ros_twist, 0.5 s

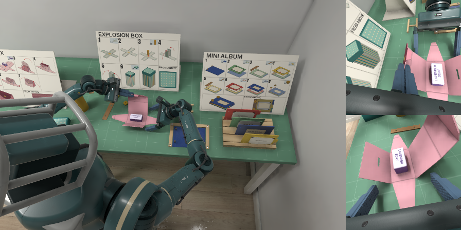R 493 16 21, -25 76 -60, 95 32 0, 110. L 532 131 108, 47 -63 -62, -88 -28 -38, 0. Base. Camera -4 -377 1056, 46 24 -85, 43 -90 -3

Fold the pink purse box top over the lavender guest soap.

right_twist: {linear: {x: -0.009, y: 0.022, z: -0.001}, angular: {x: 0.00, y: 0.00, z: 0.00}}
right_gripper: {position: 0.110}
left_twist: {linear: {x: 0.000, y: 0.000, z: 0.000}, angular: {x: 0.00, y: 0.00, z: 0.00}}
left_gripper: {position: 0.000}
cmd_vel: {linear: {x: 0.000, y: 0.000}, angular: {z: 0.000}}
